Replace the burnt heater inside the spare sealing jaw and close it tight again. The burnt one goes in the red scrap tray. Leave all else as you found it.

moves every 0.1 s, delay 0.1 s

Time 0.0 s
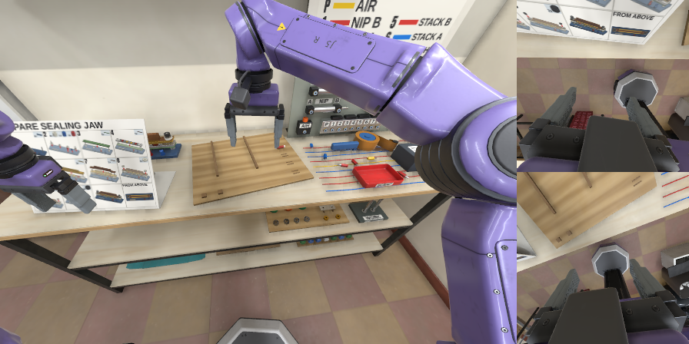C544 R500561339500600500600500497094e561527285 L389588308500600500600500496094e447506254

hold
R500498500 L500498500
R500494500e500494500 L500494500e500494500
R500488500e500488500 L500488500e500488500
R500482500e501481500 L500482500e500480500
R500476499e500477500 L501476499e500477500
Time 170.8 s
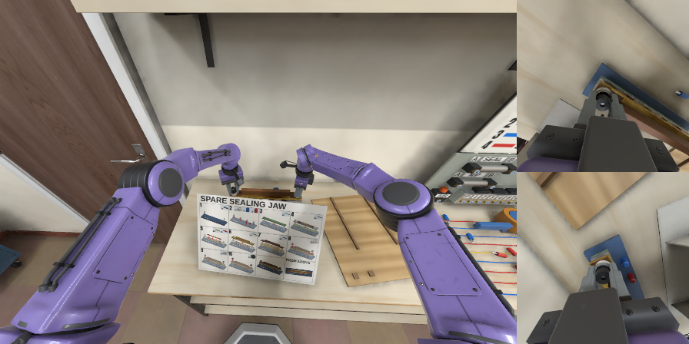C544 R547656377500600500452500412025e578575304 L472656379500600500598500518025e449565308

R500500500500561500500 L499501501500562500500
R500500500500562500500 L500501501500561500500
R500500500500562500500 L500501501500562500500
R500500500500562500500 L500501501499562500500
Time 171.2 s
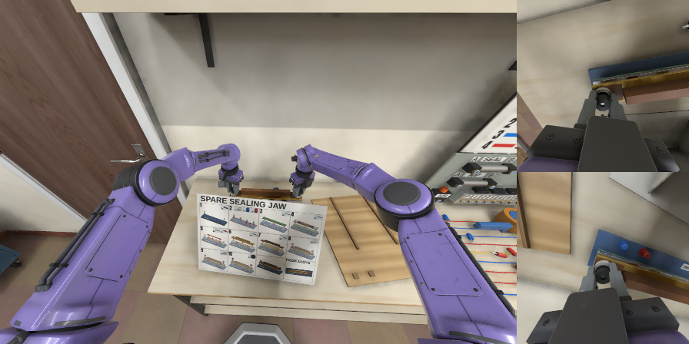C544 R547656377500600500405500470025e578575303 L472656379500600500583500444025e446566308

R500500500500562500500 L500501501499562500500
R500500501500562500500 L500501501500562500500
R500500501500562500500 L500501501500562500500e488508501
R500500501500562500500 L501501500500561500500
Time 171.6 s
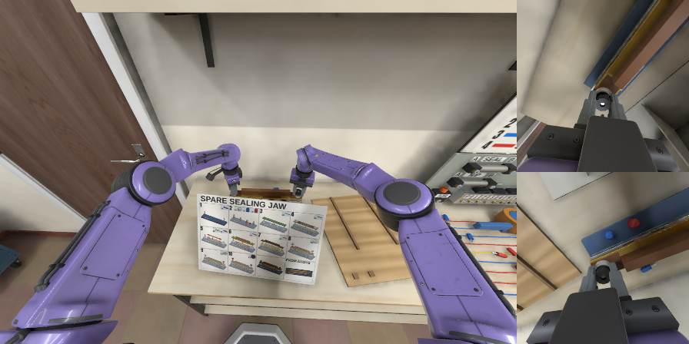C544 R547656377500600500411500545025e578575304 L472656379499600500520500402025e443568308

R500500500500562500500 L501501500499561500500
R500500500500562500500 L501501500499562499500
R501500500500561500500 L501501500499562499500
R501500500500561500500 L501501500500562499500
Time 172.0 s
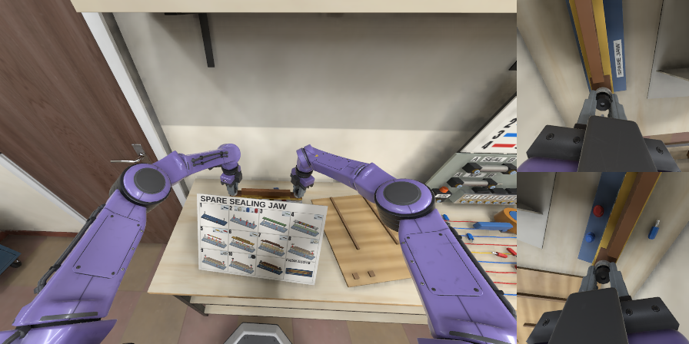C544 R547656377500600500477500597025e578575303 L472656379499600500438500421025e440570308

R501500500500562500500 L501501500500562500500
R500500500500562500500 L501501500500562500500
R500500500500562500500e497496500 L500501499499562500500
R500501500500562500500 L500501499499561500500
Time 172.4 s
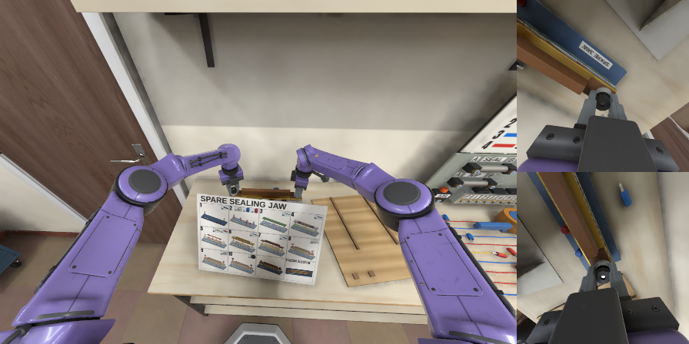C544 R547656377500600500543500590025e578575303 L472656380500600500403500477025e438572309

R500501500500562500500 L500501499499561500500
R501501500500558500500 L500501499499558500500
R501501500500540500500 L500501499499541500500
R501501500500520500500
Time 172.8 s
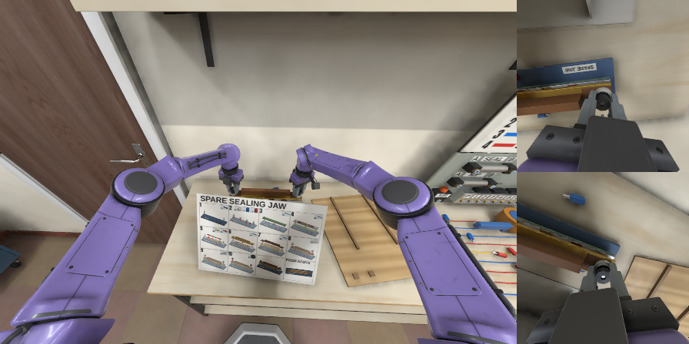C544 R547656377500600500592500539025e577574303 L472656380500600500412500547025e436574309

hold
hold
hold
R500501500500500500514 L499501499500500500514
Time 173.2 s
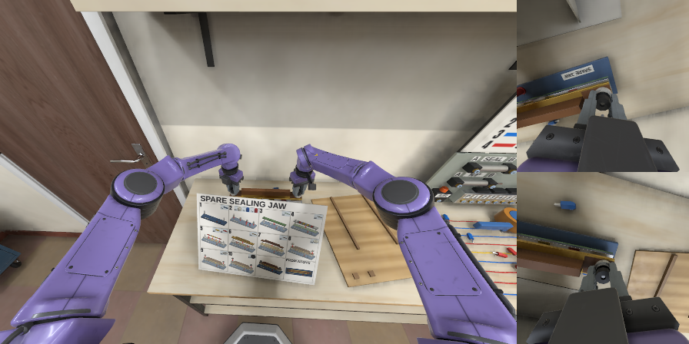C544 R547656377500600500593500537025e577574303 L472656380500600500413500549025e436574309

R500501500500500500508 L499501499500500500508
hold
hold
R500499500500490500500 L501500500500490500500e501502501
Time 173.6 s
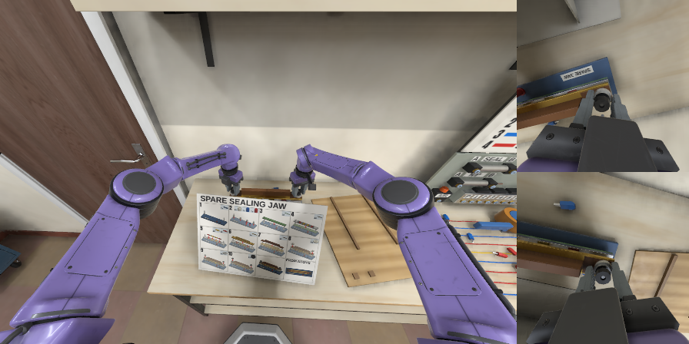C544 R547656377500600500593500537033e577574303 L472656379500600500413500549033e436574308

R500499500500474500500 L501500500500474500500
R500499500500459500500 L500500500500459500500
R500500499500452500500 L499499500500452500500
R500500499500450500500 L500499500500450500500
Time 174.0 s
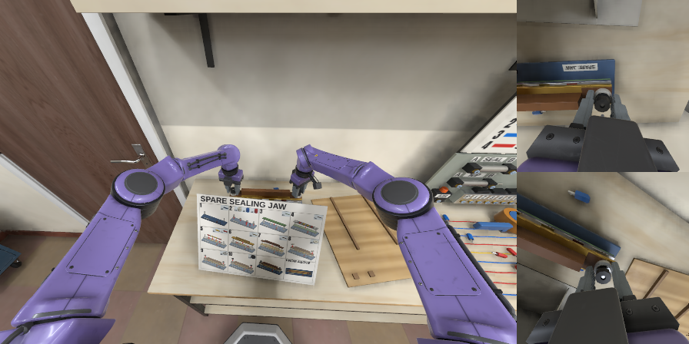C544 R547656377500600500570500571033e577574303 L472656379500600500400500510033e437574308

R500500499500450500500 L501499500500450500500
R500500500500450500500 L500499500500450500500e503497500
R500499500500450500500 L500499500500450500500
R500499500500459500500 L500500499500459500500
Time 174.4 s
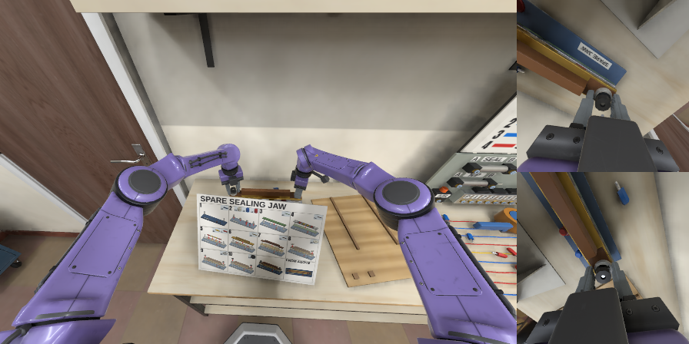C544 R547656377500600500515500599033e577574303 L472656379500600500414500449033e438572308

R499499500500476500500 L500500500500476500500
R500500500
hold
hold
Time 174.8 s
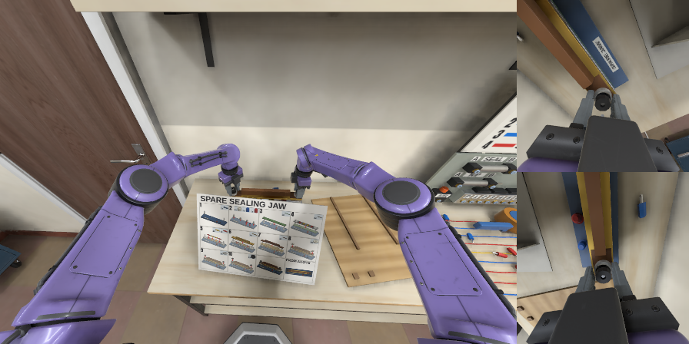C544 R547656377500600500493500600033e577574303 L472656379500600500427500432033e439571308

R500500500500500500483 L500500500500500500483
hold
hold
hold
R500500500500500500507 L500500499500500500507
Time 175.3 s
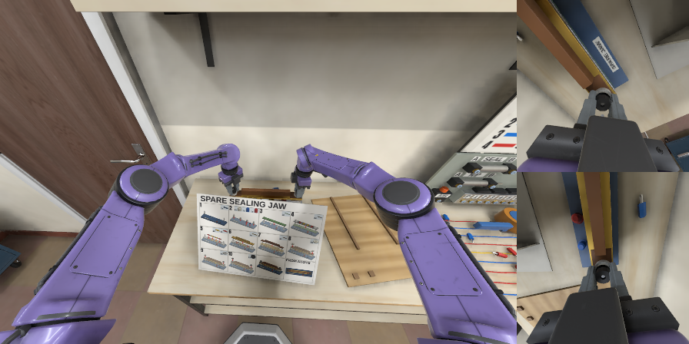C544 R547656377500600500493500600025e577574303 L472656379500600500427500432026e439571308

hold
hold
L500499500
R500499500500496500500 L500499500500497500500
R500499500500478500500 L500499500500478500500
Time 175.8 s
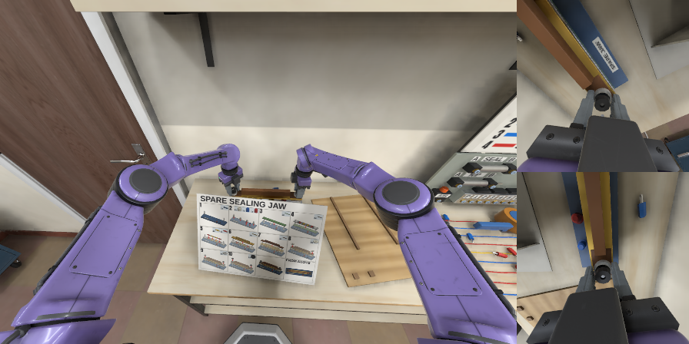C544 R547656377500600500492500600032e577574303 L472656379500600500427500431033e439571308

R500499500500456500500 L500499500500456501500
R500499500500441500500 L500499500500440501500
R500499500500436500500 L500499500500436500500
R500499500500435500500 L500499500500435500500
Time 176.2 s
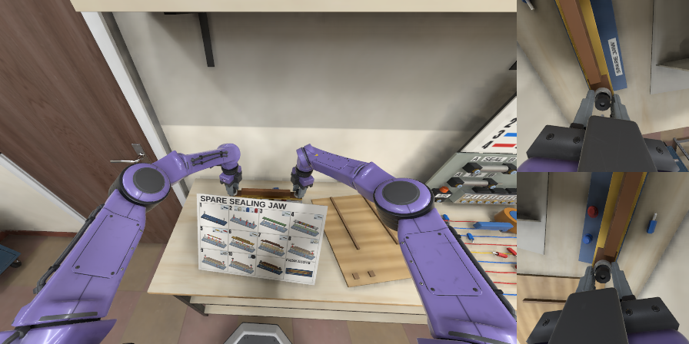C544 R547656377500600500443500582032e577574303 L472656379499600500472499404033e441569308

R500499499500434500500 L500498500500435500500e506495499
R500498499500434500500 L500499500500435500500
R500498500500435501500 L500498500500435501500
R500498500500435501500 L500499499500435500500
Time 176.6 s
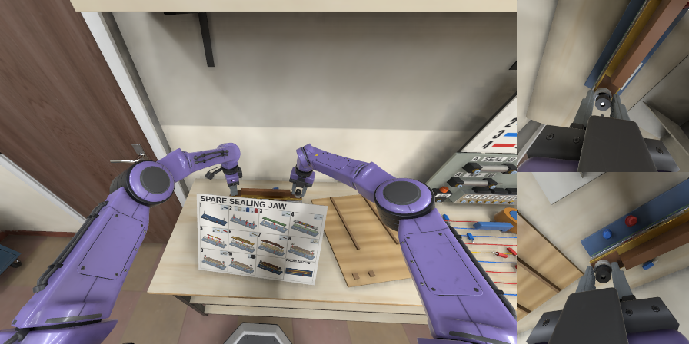C544 R547655377501600500401501514032e578574303 L472655379500600499551500414033e444567308

R500499500500435500500 L501498500500435500500
R501499500500435500500 L500499500500435500500
R500499500500435500500 L500498500500435501500
R500499500500435500500 L499499500500435501500
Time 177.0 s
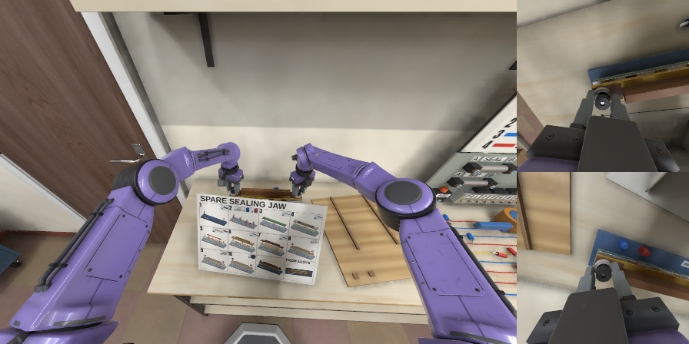C544 R547655377500600500422500438032e578574303 L472655379500600499598500478033e448565307

R500499500500435500500 L500499499501435500500
R500498500500435500500 L500499500501435500500
R500498500500435500500 L500498500501435500500e506495498
R500499500500435500500 L500499500500435500500
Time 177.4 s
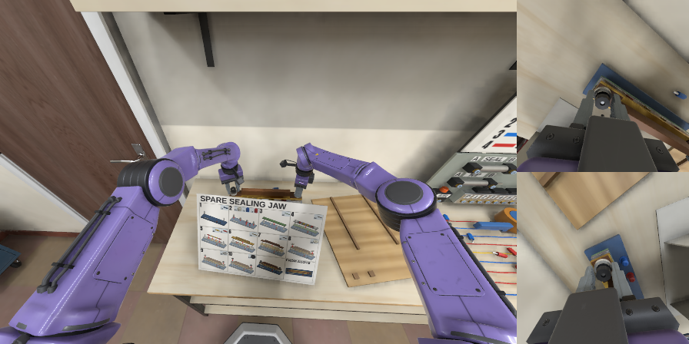C544 R547654377501600500491500400032e578574303 L472654379500600500583500556033e452563307

R500499500500435500500 L500499500500435500500
R500499500500435500500 L500499500500435500500
R500499500500438500500 L500498500500439500500
R500499500500457500500 L500498500500458500500
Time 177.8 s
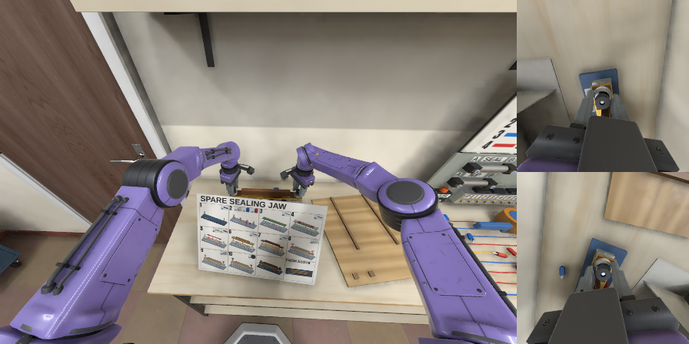C544 R547654377500600501567500425032e579574303 L472654379500600500516500599033e455562306

L500499499500479500500
hold
hold
L500500500
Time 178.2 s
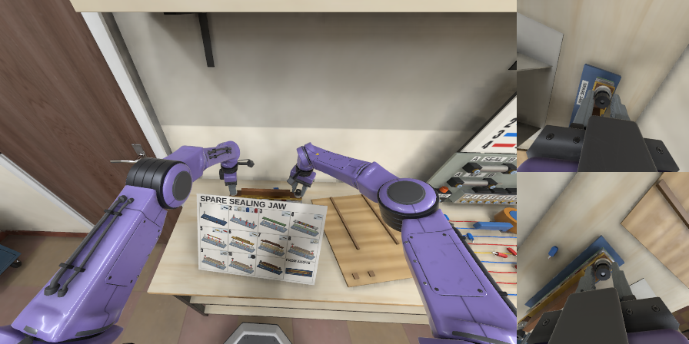C544 R547654377500600501585500447032e579574303 L472654379500600500488500599033e456562306

R500500499500500500481 L500500500500501500481
hold
hold
hold
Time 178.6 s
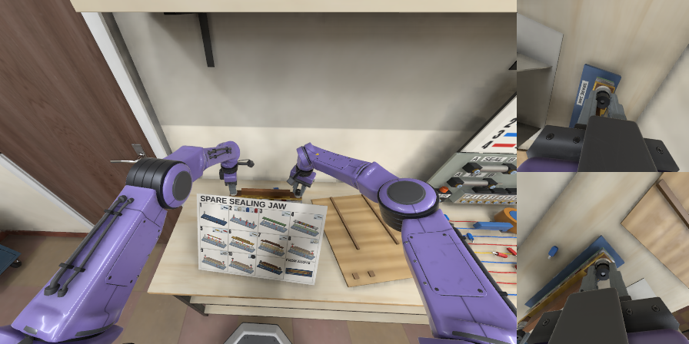C544 R547654377500600501585500447024e579574303 L472654379500600499489501599024e455562306

R500500500499504500500 L500500500500504500500
R500500500499523500500 L500500500500523500500
R500500500500544500500 L500500500500544500500
R500500500500560500500 L500500500500559500500
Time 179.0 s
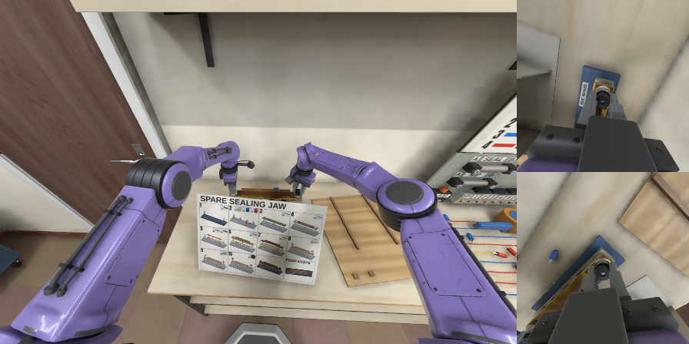C544 R547654377500600500569500428024e578574303 L472654379500600500513500599024e455562306

R500500500500564500500 L500500500500564500500
R500500500500566500500e498497500 L500500500500566500500
R500500500500566500500 L500500500499566499500
R500500500500566500500 L500500500499566500500
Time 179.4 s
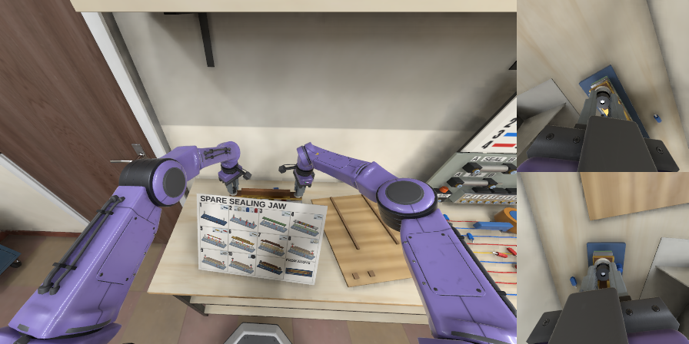C544 R547654377500600500485500401024e578573303 L472653379500600500587500550024e451562307

R500500500500565500500 L500500500499565500500
R500500500500565500500 L500500500500565500500
R500500500500565500500 L500500500499565500500
R500500500500566500500 L500500500499566500500e487507502
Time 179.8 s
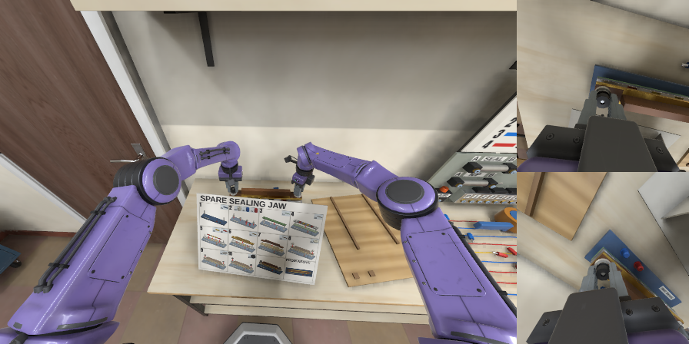C544 R547654377500600500424500435024e578573303 L472654379500600500598500481024e448564307

R500500500500566500500 L500500500499566500500
R500500500500566500500 L500500500500565500500
R500500500500566500500 L500500500500565499500
R500500500500566500500 L499500500500565499500
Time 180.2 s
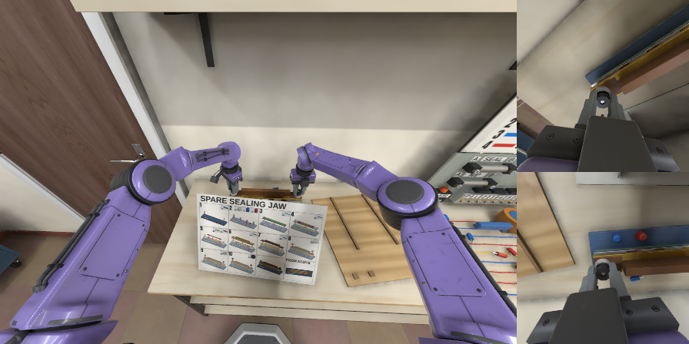C544 R547654377500600500401500512024e578573303 L472654379499600500553500415024e444566308

R500500500500566500500 L499500500499566500500
R500500500500565500500 L499500500499566500500
R500500500500565500500 L499500500499566500500
R500500500500565500500 L499500500500565500500
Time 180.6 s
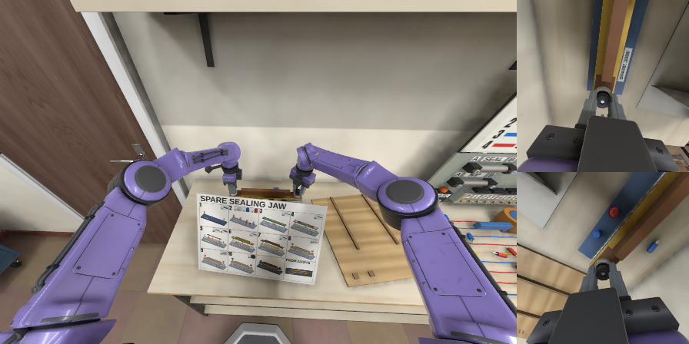C544 R547654377500600500441500581024e578573303 L472654379499600500473500404024e441568308

R500500500500566500500 L499500500500565500500e489508501
R500500500500566500500 L499500500499565500500
R500500500500566500500 L500500500499565500500
R500500500500566500500 L500500500499565500500
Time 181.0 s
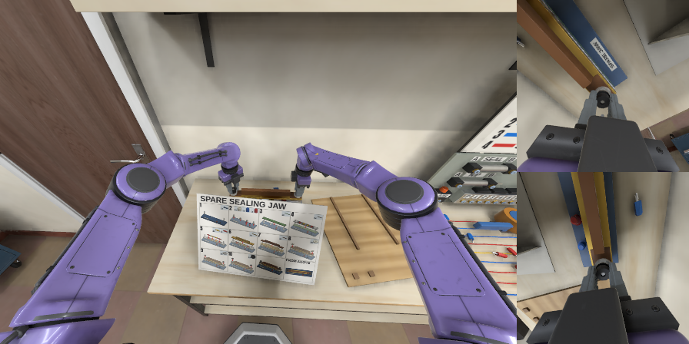C544 R547654377500600500519500598024e578574303 L472654379499600500411500453024e438571308

R500500500500566500500 L500500500500566500500
R500500500500565500500 L500500500499566500500
R500500500500561500500e497496500 L500500500499562500500
R500500500500543500500 L500500500499543500500
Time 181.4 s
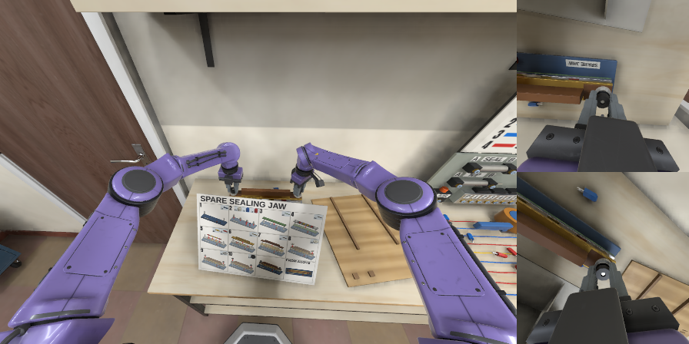C544 R547654377500600500584500554024e578573303 L472654379500600500405500532024e436573308

L500500500500521500500
hold
hold
hold
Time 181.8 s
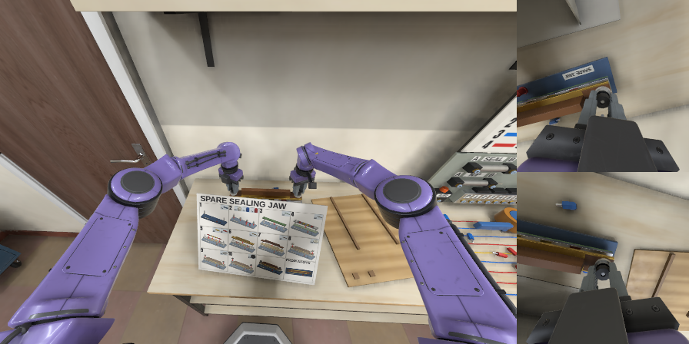C544 R547654377500600500593500537024e577572303 L472654379500600500413500549024e435574308

R500500500500500500514 L500500500500500500515
R500500500500500500509 L500500500500500500509
hold
hold
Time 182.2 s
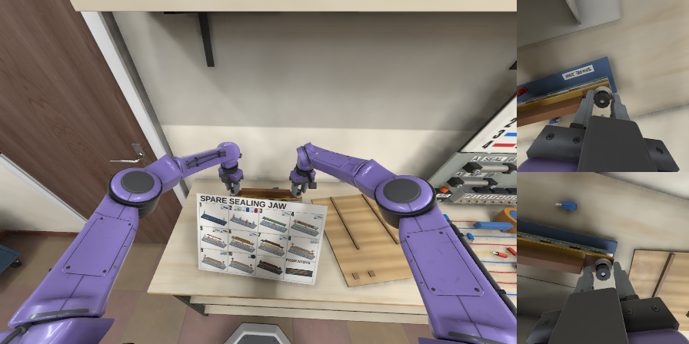C544 R547654377500600500593500537033e577572303 L472654379500600500413500549033e435574308

R500499500500488500500 L500500500500488500500
R500499500500467500500 L500500500500466500500
R500499500500447500500 L500500500500447500500e503497500
R500500499500438500500 L500500500501438500500
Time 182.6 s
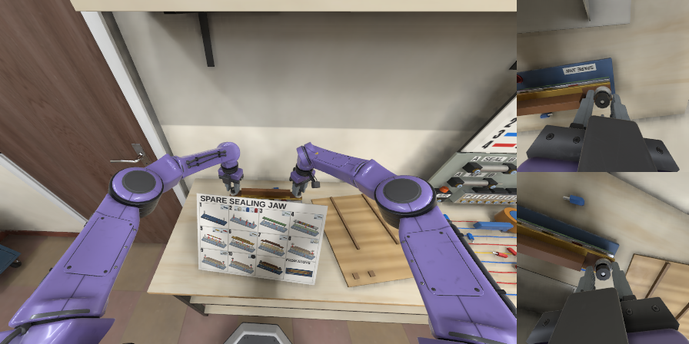C544 R547654377500600500569500573033e577573303 L472654379500600500400500508033e436573308

R500500499500436500500 L500500500501436500500
R500500499500436500500 L500500500500436500500
R500500500500435500500 L500499500500435500500
R500500500500435500500 L500499500500435500500
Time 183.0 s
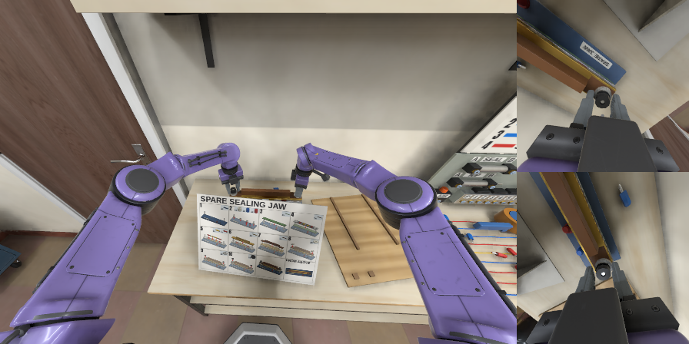C544 R547654377500600500505500600033e578573303 L472655379500600500419500441033e438571308

R500500500500435500500 L500499500500435501500
R500500500500436500500 L500500499500436500500e506495500
R500500500500436500500 L500499500500436500500
R500500500500436500500 L500499500500436500500
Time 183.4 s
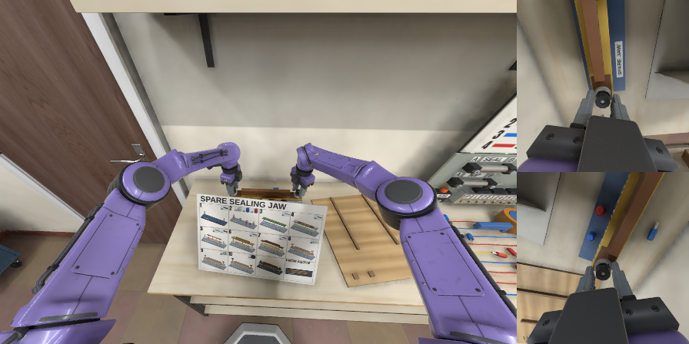C544 R547654377500600500431500573033e578573303 L472654379500600500487500401033e441568308

R500500500500436500500 L500500500500436501500
R501500500500436500500 L500500500500436501500
R501500500500436500500 L500500500500436500500
R500500500500435500500 L500500500500436500500
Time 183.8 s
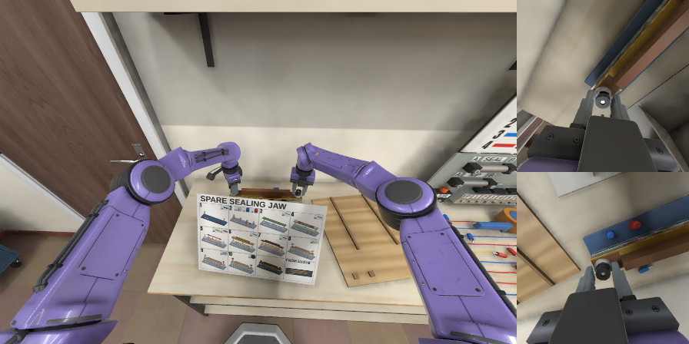C544 R547654377500600500400500501033e578574303 L472654379500600499562500422033e445566308

R499500500500435500500 L500500499501435500500
R499499500500435500500 L500499500501436500500e508495500
R500499500500436500500 L500499499500436500500
R501499500500436500500 L500500499500436500500
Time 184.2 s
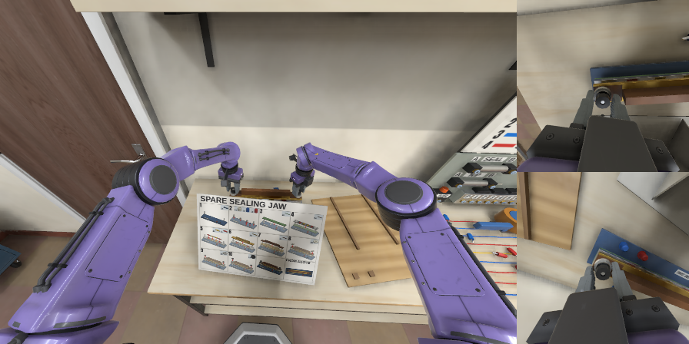C544 R547654377501600500431501428033e578574303 L472654379500600500600500491033e448564307

R500500500500436500500 L500500500500436500500
R500500500500436500500 L500500500500435500500
R500500499500435500500 L500499500500436500500
R500500500500435500500 L500499500500436500500
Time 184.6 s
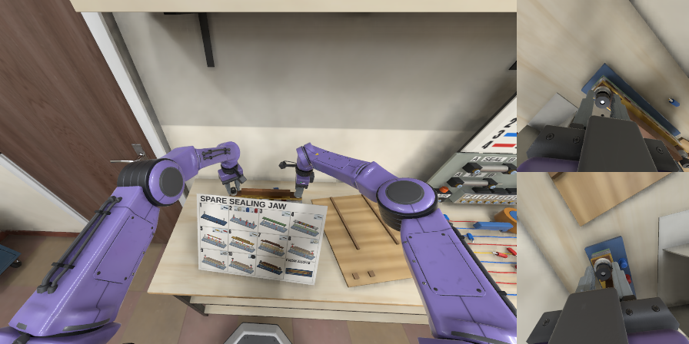C544 R547654377500600501504500400033e579574303 L472654379500600499575500566033e452563307

R500500500499435500500 L500500500500436500500
R500500500499436500500 L500500500501435500500
R500500500500436500500 L500500500501435501500e507498498
R500500500500436500500 L500499500500436501500
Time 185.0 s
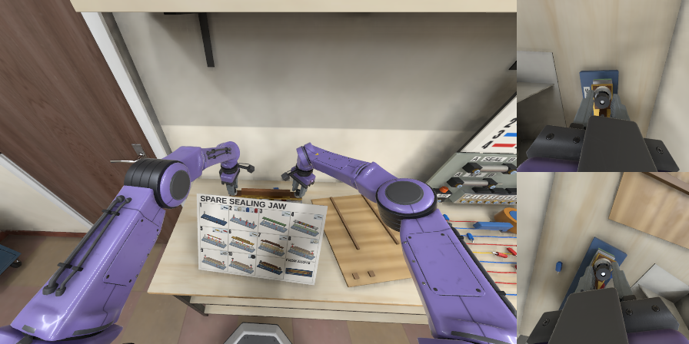C544 R547654377500600500575500434033e579574303 L472654379500600500504500600033e455562306

R500499500500448500500 L500500500500448500500
R500499500500469500500 L500500500500469500500
hold
hold
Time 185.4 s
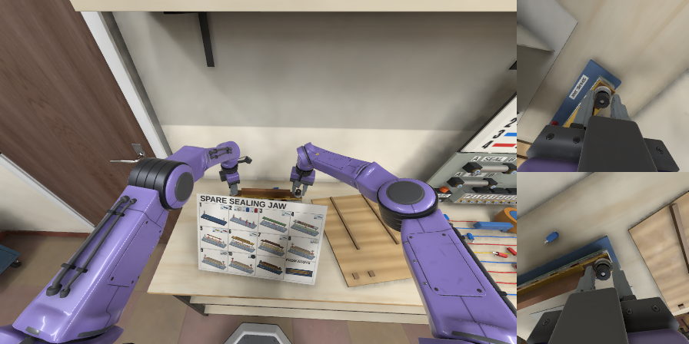C544 R547654377500600500597500475033e579574303 L472654379500600500458500591033e457562306

hold
R500500500500500500481 L500500500500501500481
hold
L499500500
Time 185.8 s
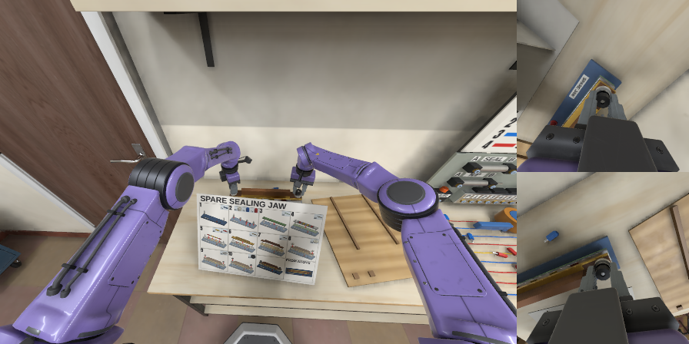C544 R547654377500600500597500476024e579574303 L472654379500600500459500591024e457562306

hold
R500500500500504500500 L499500500500504500500
R500500500500523500500 L499500500500522500500
R500500500500544500500 L499500500500543500500
R500500500500559500500 L499500500500559500500
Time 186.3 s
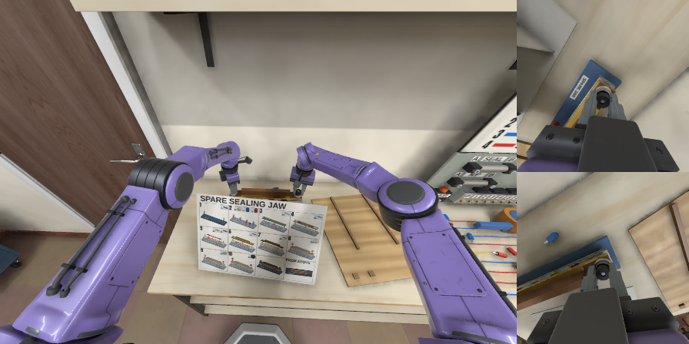C544 R547654377500600500588500453024e578574303 L472654379500600500481500598024e456562306

R500500500500563500500 L499500500500564500500
R500500500500564500500e499498500 L499500500500565500500
R500500500500565500500 L499500500499565500500
R500500500500565500500 L499500500499564500500
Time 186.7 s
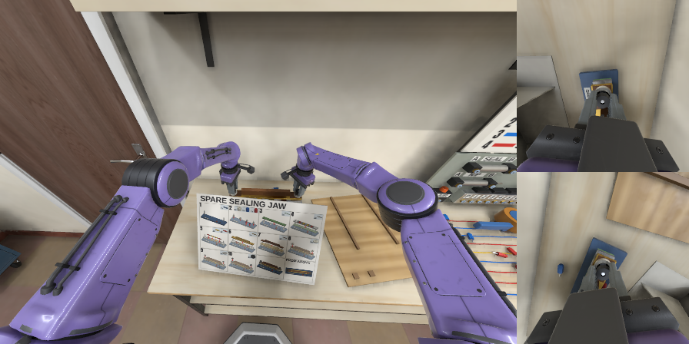C544 R547654377500600500538500407024e578574303 L472654379500600500549500587024e452562307

R500500500500565500500 L499500500499564500500
R500500500500564500500 L500500500499564500500
R500500500500564500500 L500500500499565500500
R500500500500564500500 L500500500499565500500
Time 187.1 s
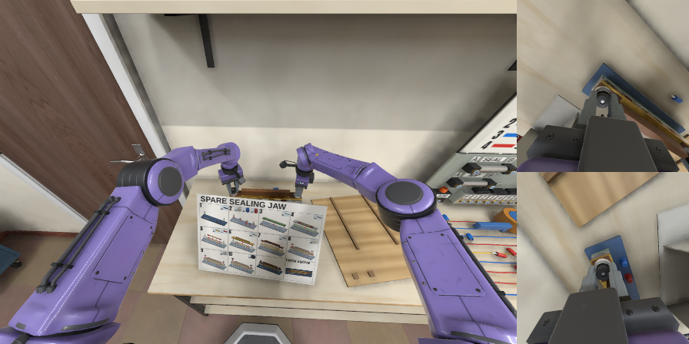C544 R547655377500600500459500409024e578575303 L472655379500600500597500525024e449564307

R500500500500565500500 L500500500499565500500
R500500500500565500500e499498500 L500500500499564500500
R500500500500564500500 L500500500500564500500
R500500500500564500500 L500500500500564500500e488507502
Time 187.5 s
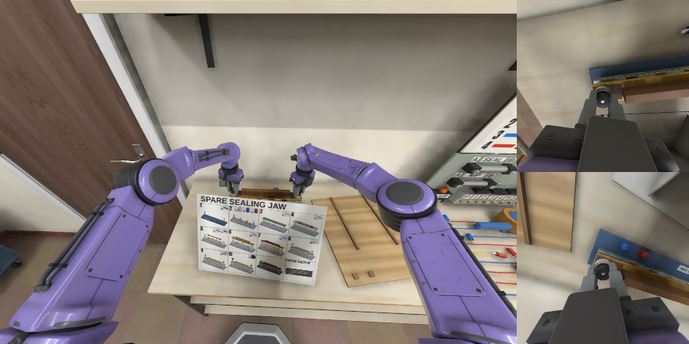C544 R547655377500600500406500467024e578574303 L472655379500600499585500447024e446565308

R500500500500564500500 L500500500500564500500
R500500500500565500500 L500500500499564500500
R500500500500565500500 L500500500499565500500
R500500500500565500500e498497500 L500500500499565500500
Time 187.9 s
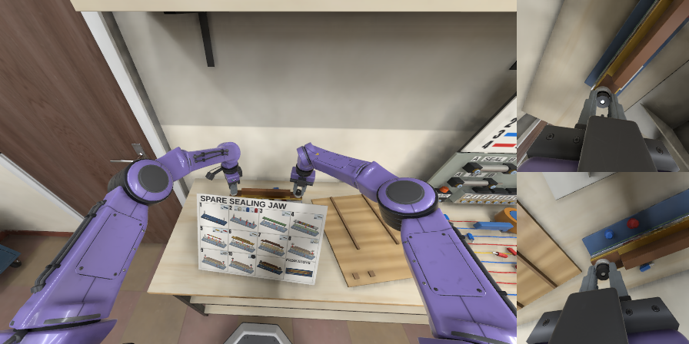C544 R547654377500600500411500545024e579574303 L472654379499600500521500402024e442567308

R500500500500564500500 L500500500499564499500
R500500500500564500500 L500500500499564499500
R500500500500564500500 L500500500499564500500
R500500500500565500500 L500500500500565500500
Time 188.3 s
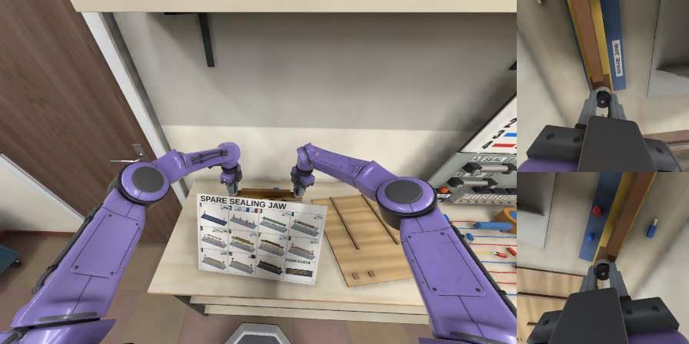C544 R547654377500600500471500596024e578573303 L472654379500600500444500417024e439569308

R500500500500565500500 L500500500499564500500e491510499
R500500500500565500500 L500500500499564500500
R500500500500564500500 L500500500499564500500
R500500500500564500500 L500500500500565500500
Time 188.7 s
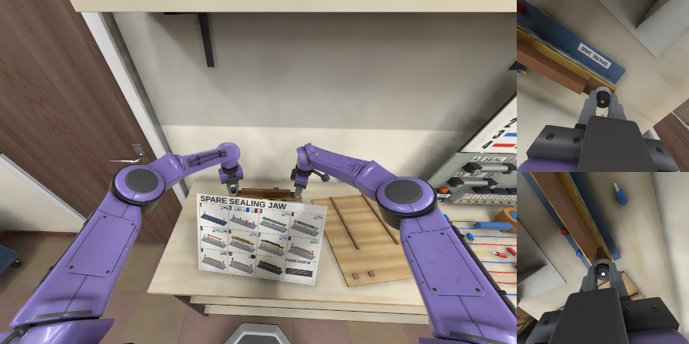C544 R547654377500600500549500587024e578573303 L472654379500600500401500484024e437573308

R500500500500561500500 L500500500500561500500
R500500500500542500500 L500500500500542500500
R500500500500521500500
L500500500500505500500
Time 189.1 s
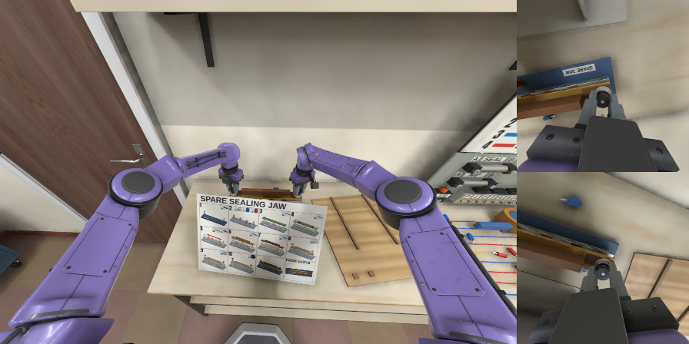C544 R547654377500600500593500538024e578573303 L472654379500600500412500548024e435574308

hold
hold
R500500500500500500514 L500500500500500500515
R500500500500500500509 L500500500500500500509
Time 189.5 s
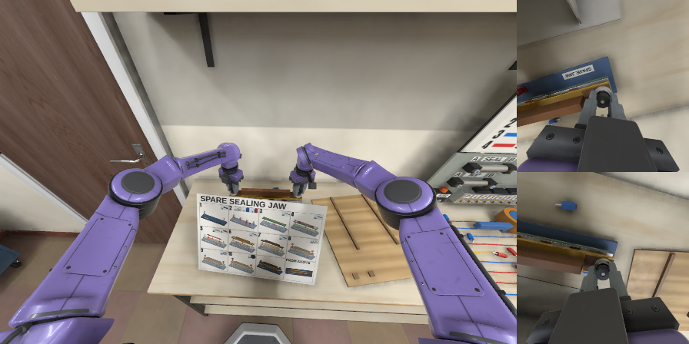C544 R547654377500600500593500537026e578573303 L472654379500600500413500549024e435574308

hold
hold
R500500499500496500500 L500500499500497500500
R500500499500477500500 L500500499500478500500
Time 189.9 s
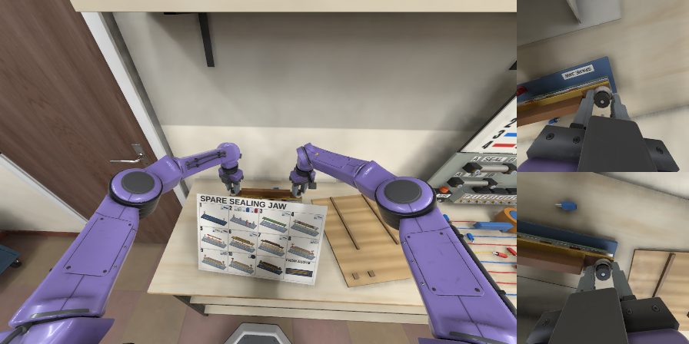C544 R547655377500600500592500540033e578573303 L472654379500600500412500547033e435574308

R500500500500456500500 L500499500500456500500
R500500500500441500500 L500499500500441500500e503497500
R500500500500437500500 L500500500500437500500
R500500500500436500500 L500500500500436500500
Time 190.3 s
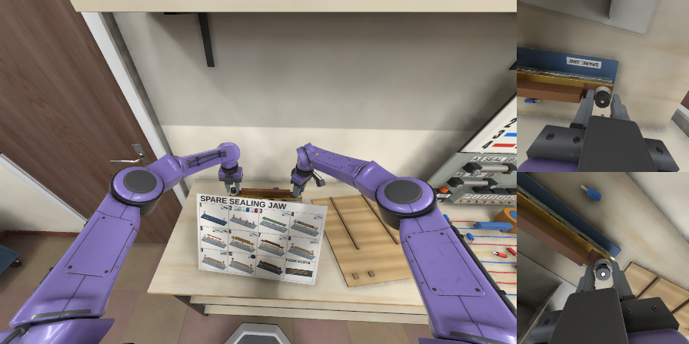C544 R547654377500600500544500590033e578573303 L472654379500600500402500478033e436573308

R500499500500435500500 L500500500500435500500
R501500500500435500500 L500499500500435500500
R501500500500435500500 L500499500500436501500
R500500500500436500500 L500499500500436501500
